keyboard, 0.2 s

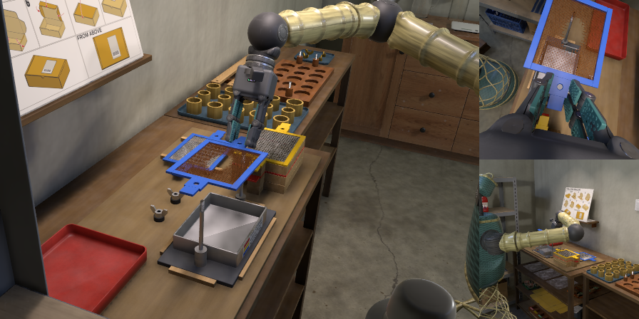R 35 471 970, -19 86 -48, -93 1 37, 31. Base. Camera 675, 3 48 88, 100 -6 0

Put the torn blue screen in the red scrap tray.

> a36 s26 i1 x31
